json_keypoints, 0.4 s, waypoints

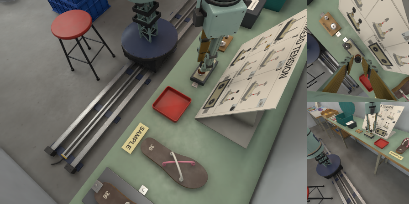R 670 -514 865, 0 0 -100, 69 -73 0, 36. Camera 792 -947 1381, -31 34 -89, 82 56 -7
{"arm": {"points": [670.3, -514.1, 984.9, 650.7, -493.8, 864.9, 689.5, -534.8, 864.9]}}

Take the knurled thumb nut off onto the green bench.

{"arm": {"points": [670.5, -514.1, 984.8, 661.9, -498.2, 864.8, 678.5, -530.3, 864.8]}}
